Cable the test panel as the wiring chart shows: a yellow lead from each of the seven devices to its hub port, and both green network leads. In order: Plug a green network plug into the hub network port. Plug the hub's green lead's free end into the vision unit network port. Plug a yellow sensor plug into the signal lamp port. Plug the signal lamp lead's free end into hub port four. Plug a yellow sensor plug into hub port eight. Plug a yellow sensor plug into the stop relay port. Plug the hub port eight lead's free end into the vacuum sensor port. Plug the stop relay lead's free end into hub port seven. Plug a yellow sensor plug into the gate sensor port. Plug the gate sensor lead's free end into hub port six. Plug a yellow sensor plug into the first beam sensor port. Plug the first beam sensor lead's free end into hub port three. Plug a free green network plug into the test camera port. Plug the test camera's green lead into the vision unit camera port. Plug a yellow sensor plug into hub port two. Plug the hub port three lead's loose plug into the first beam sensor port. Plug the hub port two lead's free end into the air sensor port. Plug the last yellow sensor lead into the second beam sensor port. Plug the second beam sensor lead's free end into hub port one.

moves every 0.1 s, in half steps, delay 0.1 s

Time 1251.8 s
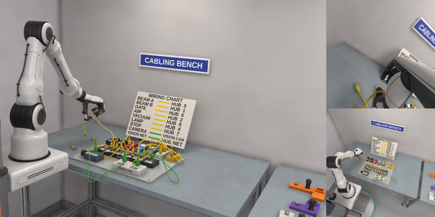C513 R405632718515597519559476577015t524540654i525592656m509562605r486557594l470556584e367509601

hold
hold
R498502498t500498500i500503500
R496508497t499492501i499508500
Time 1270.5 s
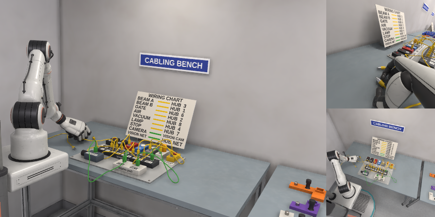C513 R379669730501586551600499499014t525541655i524592657m509561605r486557594l470556585e353530637

hold
hold
R503498496500506500500
R503500496500512500500
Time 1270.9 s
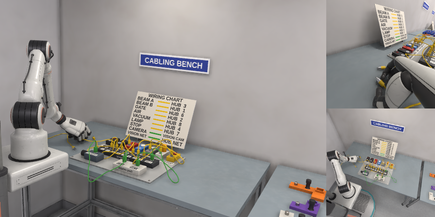C513 R379669730501586552600500499014t525541655i524592657m509561605r486557594l470556585e353530637

R503504496500520500500
R505508497500524500500
R505508497500522500500
R504504499500516500500
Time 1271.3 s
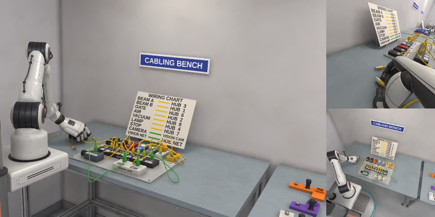C513 R380670730507586551599500485014t525541655i524592657m509561605r486557594l470556585e351533640

hold
R500498498
hold
hold
Rt500505500i501495500
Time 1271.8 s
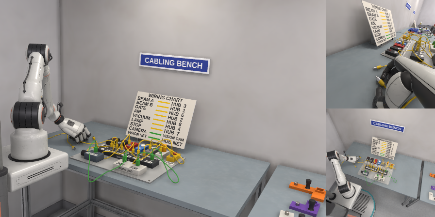C513 R381671730511586550598500478014t525541655i524592657m509561605r486557594l470556585e351534641

hold
Ri501495500
Rt500502500i500495500
Rt500502500i500495500
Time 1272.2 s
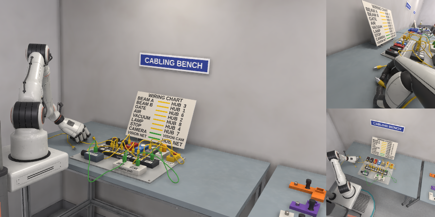C513 R381671730511586550598500478007t525546655i526587657m509561605r486557594l470556585e351534641

Rt500502500i500495500
Rt500503500i501494500
Rt500501499i501497499r500500499l500500499
Rt500505498i501495497m500501497r500500497l500500497
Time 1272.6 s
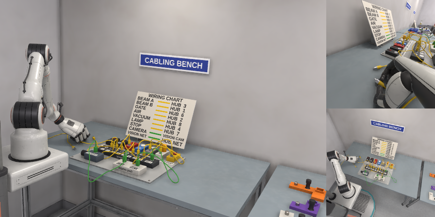C513 R381671730511586550598500478003t525547655i526582658m509561605r486557594l470556585e351534641

Rt501508497i501493496m500499495r500500496l501500496
Rm500500495r500500496l501501496
Rm500500495r500500496l501501496
Rm500500495r500500496l501501497
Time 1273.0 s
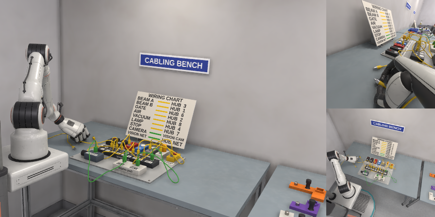C513 R381671730511586550598500478002t524548655i526581657m509561600r486557589l470556580e351534641

Rm500500496r500501496l501501497
Rm500500496r500501496l500501497
Rm500500496r500501496l500501497
Rm500500496r500501496l500501497
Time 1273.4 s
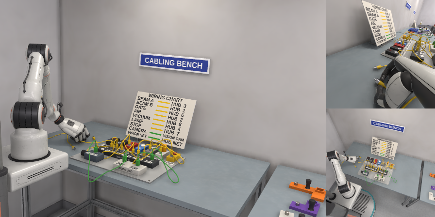C513 R381671730511586550598500478002t524548655i526581657m509562594r486558584l470558576e351534641

R500496498
R500488498m500502498r499501497l500501498
R500480498
R502472502500496500500m500502498r499502498
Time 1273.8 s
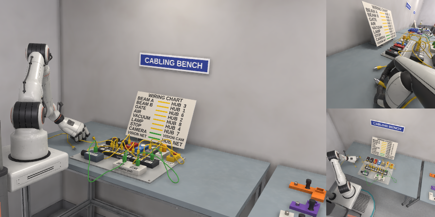C513 R381670730511586550598500478002t524548655i526581657m509563590r486559581l469559573e351534641

R505470509498488500500
R507470519496478499500
R510474528494468499500
R513482538494460499500
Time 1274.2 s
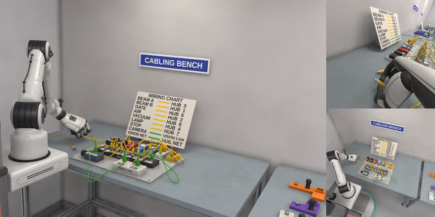C513 R382664733505587549600499490003t524548655i526581657m509564589r485560580l469560573e353530637

R515490547494452499500
R515494551494448499500
R515496547494450499500
R514502542494454499500
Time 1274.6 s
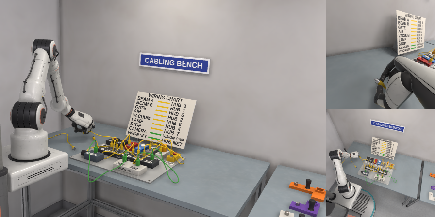C513 R384663744490590543597499526003t524548655i526581657m509564589r485560580l469559573e360528636

R511508536496462499500
R508512525498472502500
R506512517500482502500
R503512507502490500500
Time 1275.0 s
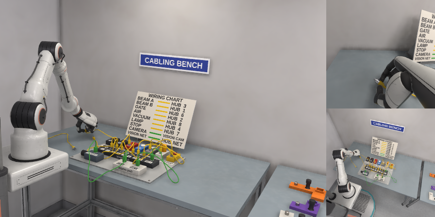C513 R385665750480592535587500550003t524548655i526581657m509564589r485560580l469559573e366531639

R500510502
hold
hold
hold
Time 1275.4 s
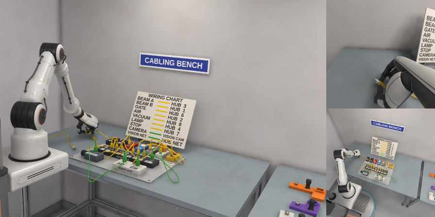C513 R385667751479591535585500552003t524548655i526581657m509564589r485560580l469559573e367532640

R501500496
R500506498
R502510498
R502512498
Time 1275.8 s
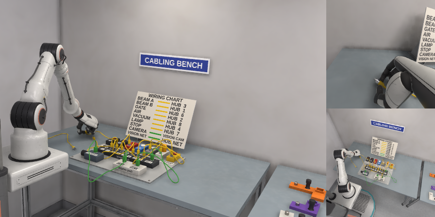C513 R385668751479591535585500552003t524548655i526581657m509564589r485560580l469559573e367533641

R501512496
R501508496
R500502498
hold
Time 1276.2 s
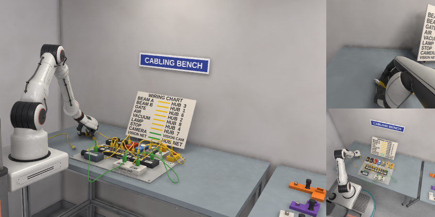C513 R385671751479591535585500552003t524548655i526581657m509564589r485560580l469559573e367534642

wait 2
Rt501506497i501495497m500500501r500501501
Rt500501499i500501499m500498507r500500504l500500503
Rt500496500i499507500m499501510r500497512l502496507
Rt500494500i499509500m499499513r500498508l502495508
Rt500494500i499508500m500499510r500499505l501497508
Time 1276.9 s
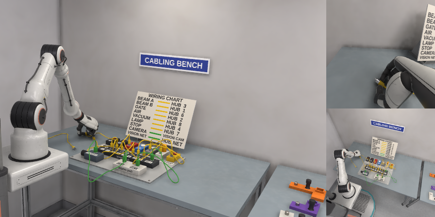C513 R385671751479591535585500552005t524547655i525584656m509563595r486559585l469558576e367534642

Rt500497500i499503500m500498506r500500504l500500505
Rr500500503l500500502
Rt500501500i500499500m500500501r500500503l501500501
Rt500501500r500499502
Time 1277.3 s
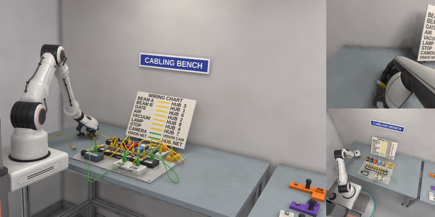C513 R385671751479591535585500552013t524542655i524591657m509561605r486558592l469555584e367534642

hold
hold
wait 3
R501494496
R503490494502500502500
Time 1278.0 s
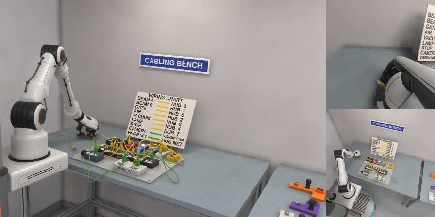C513 R385671751479591535585500552012t524543655i524591657m509561605r486557594l470555584e367534642

R505486491506502503500
R508480485507504505500
R509474483509502505500
R509472483511502506500
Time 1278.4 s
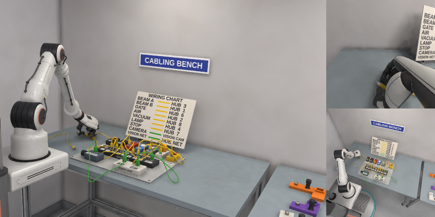C513 R386668750478590538586500551012t524543655i524591657m509561605r486557594l470555584e368532640

R506476485509502505500
R506484489507502505500
R505490493
hold
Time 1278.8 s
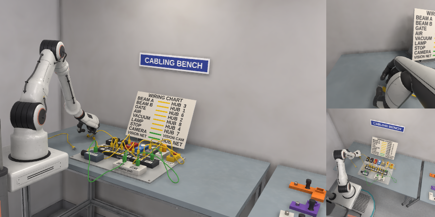C513 R387663748475586545587499550012t524543655i524591657m509561605r486557594l470555584e369529636

hold
hold
R504498488500506500500
R507498479498512500500
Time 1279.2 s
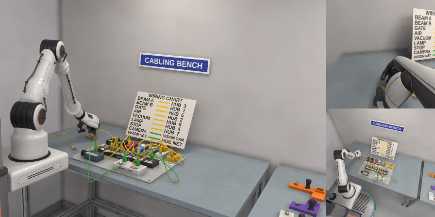C513 R388663747475586545587500550012t524543655i524591657m509561605r486557594l470555584e369528636

R510498471496518497500
R513500466494522497500
R513502466494520497500
R510500475494514497500
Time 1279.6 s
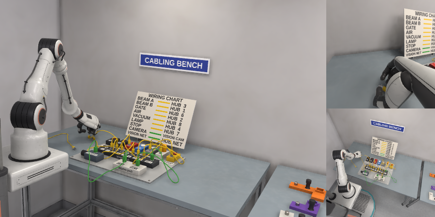C513 R390663742481587546592500538012t524543655i524591657m509561605r486557594l470555584e367527634

R504500484
R501500494498502500500
hold
hold
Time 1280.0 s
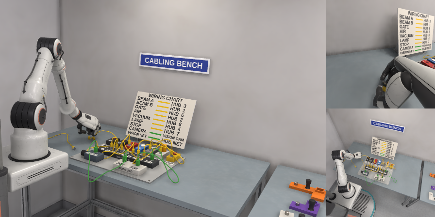C513 R391664739485588545595500532012t524543655i524591657m509561605r486557594l470555584e366526634

hold
hold
hold
R498496502500498500500
